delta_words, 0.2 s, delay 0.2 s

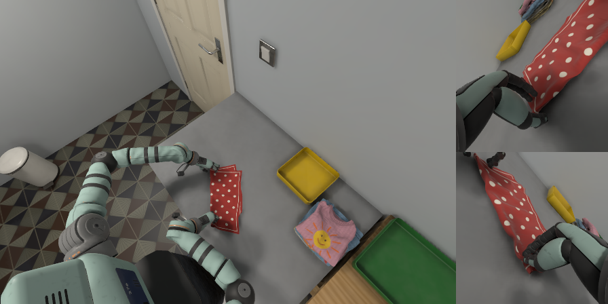R -176 960 183, 6 100 4, 85 -8 52, 0, tips 11 37 103, 17 43 105, 2 43 104. L -189 962 418, 9 100 0, -99 9 4, 33, tips 12 -17 104, 18 -62 105, 3 -63 105. Base. Camera 983, -10 88 47, 99 11 0

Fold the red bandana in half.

R right 0t505522488i499483491m501493497 L left 7 up 1 near 1 tipaway 0 open 1t500501500i500500500m500500500
